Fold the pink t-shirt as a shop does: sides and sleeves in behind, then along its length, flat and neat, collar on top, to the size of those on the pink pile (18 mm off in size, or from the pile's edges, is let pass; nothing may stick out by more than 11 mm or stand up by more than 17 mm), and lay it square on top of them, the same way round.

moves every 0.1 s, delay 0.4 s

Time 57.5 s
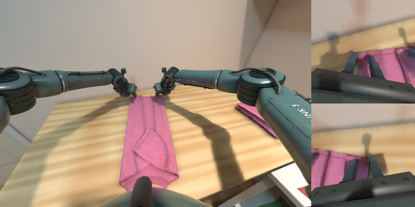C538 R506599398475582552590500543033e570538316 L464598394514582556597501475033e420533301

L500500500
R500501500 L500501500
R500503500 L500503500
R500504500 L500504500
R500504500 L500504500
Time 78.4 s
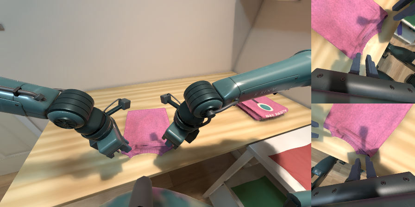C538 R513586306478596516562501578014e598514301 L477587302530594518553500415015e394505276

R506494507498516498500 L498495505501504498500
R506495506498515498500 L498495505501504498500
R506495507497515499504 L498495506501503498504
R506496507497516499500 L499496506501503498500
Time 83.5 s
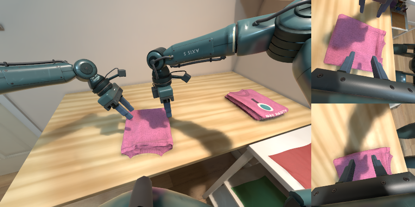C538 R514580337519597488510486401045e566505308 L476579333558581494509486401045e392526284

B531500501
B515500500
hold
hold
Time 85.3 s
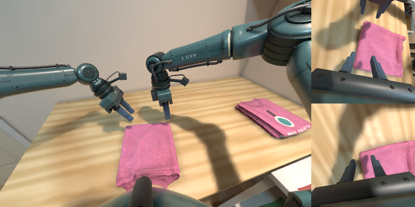C538 R513585337519597488510486402041e564508309 L476584334558581494509486401041e392528284

R500517500 L500519500
R500513500 L500515500
R500508500 L500508500
hold
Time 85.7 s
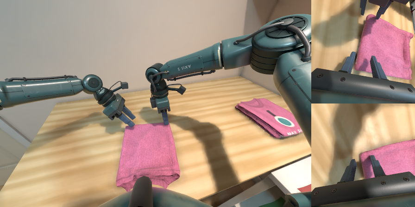C538 R512595337519597486509484402039e562513312 L476594334559581492509484402041e393533286

hold
hold
hold
hold
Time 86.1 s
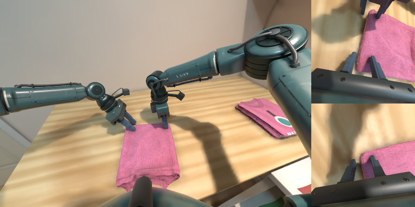C538 R512601337519597486509484402039e562516313 L476600334558581493509484402038e393536287

R500500499 L500500499
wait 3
R500501500
R500502500 L500502500
R500503500 L500503500
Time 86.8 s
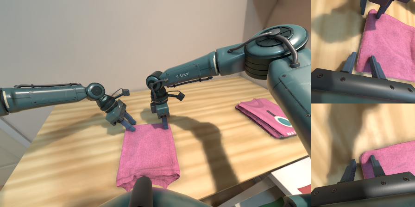C538 R512601337519597486509484402039e562516313 L476600334558581493509484402038e393536286

R500503500 L500504500
R500503500 L500504500
R500504500 L500504500
R500504500 L500504500
R500503500 L500504500
L500503500
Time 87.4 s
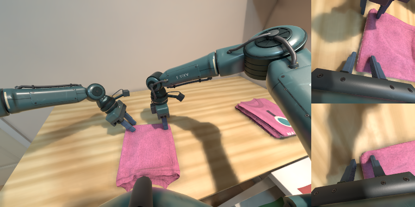C538 R512601337519597486509484402039e562517313 L476601334558581493509484402038e393536287

R500502500 L500503500
hold
hold
R500502500
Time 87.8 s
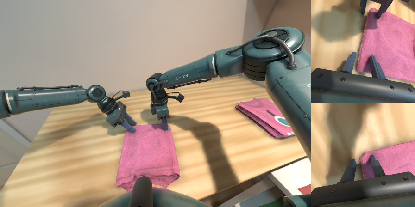C538 R512602337519597486509484402039e561517313 L476603334558581493509485402038e393537287

R500502500500500500494 L500503499500500500495
R501502499499500500500 L500503499499500500500
R501502498498500500489 L500504498498500500491
R500502498498500500500 L500504498497500500500
R500503498497500500493 L500503497497500501493
R501503497496500500500 L500503497496500501500
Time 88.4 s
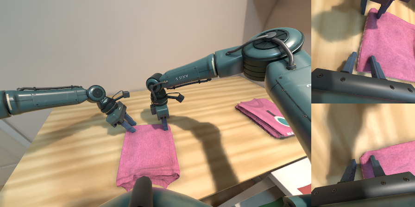C538 R512603337519597486509484402034e561517314 L476603334559580492509484402034e393537287

R501503498496500499495 L500504497496500500494
R501503497495500499500 L500504497495500500500
R501503497494500499493 L500504497494501500494
R501502497493500499500 L500503497492501500500
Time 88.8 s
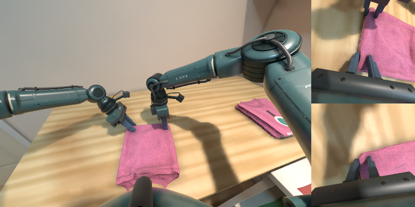C538 R512603336519597482509480402022e562518314 L476603333559580489509480402022e394538287

R501503497491500499494 L500503497491500500493
R501503497490500499500 L500504496490500500500
R500503497491500499495 L500504497490501500495
R500502498494500499495 L500503498493501500495
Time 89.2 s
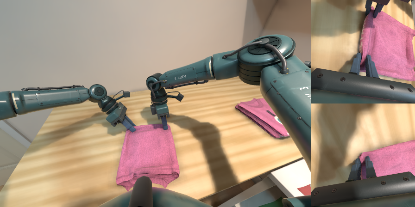C538 R512602335520595474509472404013e561520314 L476603332560578483509472404014e395539288

hold
hold
R501503499
L500504498
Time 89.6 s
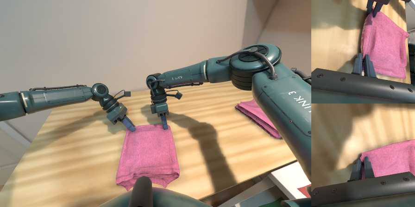C538 R512602334521590462508460409008e558525315 L476603331560575472508460409007e397541290

hold
R500503499
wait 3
R501500499501500500500 L501501497500500500500
R501497498 L501497496501500501500
R501493497502500500500 L500493496502500501500
R500490496503500501500 L500490496503500501500
R500487496504499501500 L500487496504500501500
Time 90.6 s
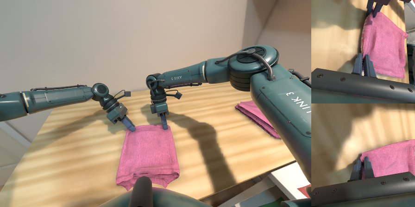C538 R512602334521590461508459409008e558525316 L476603331560575472508459409007e398542290

R501485496504500500500 L501485495504500501500
R501484495505500500500 L500483494505500500500
R500482494505500501500 L500482493505500500500
R500481493505500501500 L500481492505501500500e493484492
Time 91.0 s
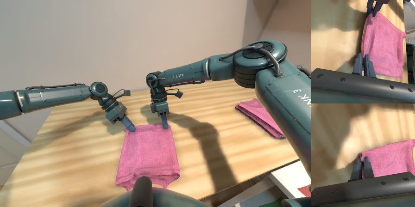C538 R512599332520591464508462408007e560522315 L476600329560576474509462408006e396540289

R501481493506500500500 L501481492506501501500e493486492
R501481492506500500500 L501480493506500501500e493486491
R500480492506500500500 L500481492506500500500
R501481492506500500500 L500481492506500500500
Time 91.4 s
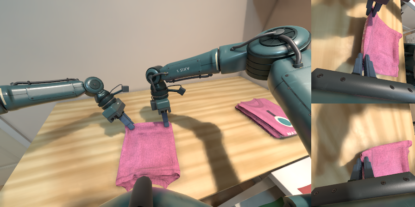C538 R512593330520594471509469405007e564516313 L476593327559578480509469405006e392535286

R501481492506500501500 L500481492506500501500
R501481492505500501500e507482489 L501481491505500501500
R500481492505500500500 L501481491505500500500
R500481491505500500500 L501481491506500500500
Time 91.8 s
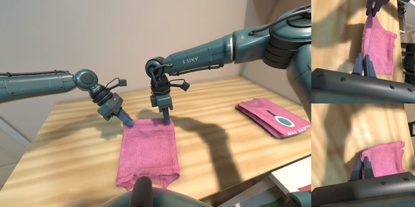C538 R513584327519596480509478403007e567508309 L477584324559580487509477403006e389529282

R501481491506500501500 L501481491506500501500
R501481491506500501500 L501481490506500501500
R501481491506500500500 L500481490506500500500
R500481491505500500500 L500481491506500500500e496487489
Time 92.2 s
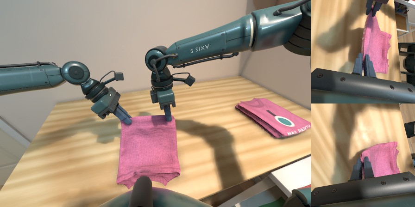C538 R513576323519598488509486401007e570500305 L477576320558581494509486401006e386525278

R501480492505500500500 L501481492505501501500e497487491
R501480493506500500500 L501480493505501501500
R500480494506500501500 L500480494505500500500
R500480495506500501500 L500480494506500500500
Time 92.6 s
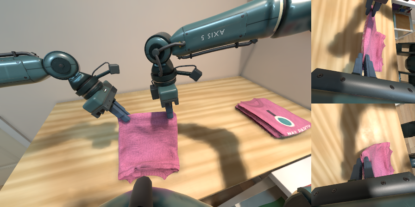C538 R513567319518598497509495401007e573494300 L477568316557582501510495401006e384521273

R500479496506500500500 L501480495506500501500
R501479496506500500500 L501479495506500501500
R500479496505500500500e503488486 L500478496506500500500
R500478497505500501500 L500479497506500500500
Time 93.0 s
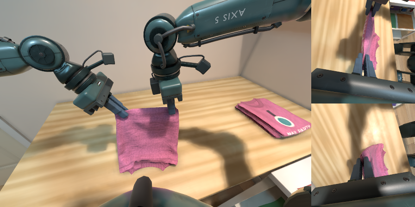C538 R514559316517598505509504401007e575489295 L478559313557582508509503400006e383517269

R500478498506500500500 L500479498505500500500e500489492
R501479499505500500500 L500479499505500501500e501489494
R500480500504500500500 L500479499504500501500e501492496
R499481501504500501500 L500482500504500500500e502494497
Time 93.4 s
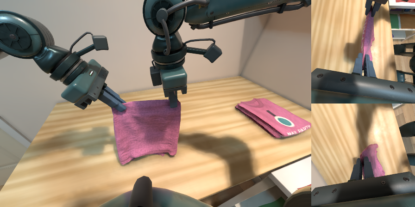C538 R514550314516598513509512401007e577484290 L478550311556582515509512401006e382513266

R500483500504500500500 L500483500504500500500
R500485500503500500500 L500485500503500500500
R500487500503500500500 L500487500502500500500
R500489501 L500489500502500500500
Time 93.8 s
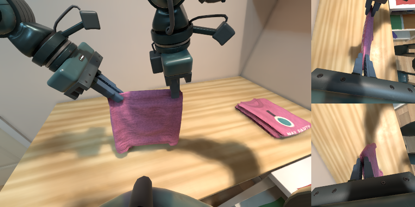C538 R514541314516597521509519402007e578481285 L478541310555581521509519402006e382510264

R500491500502500500500 L500491500502500500500
L500495500
hold
hold
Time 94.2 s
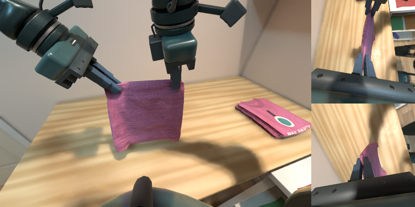C538 R514534313515596525509524403007e578479282 L478535310555580525509524403006e383508263

hold
hold
hold
hold
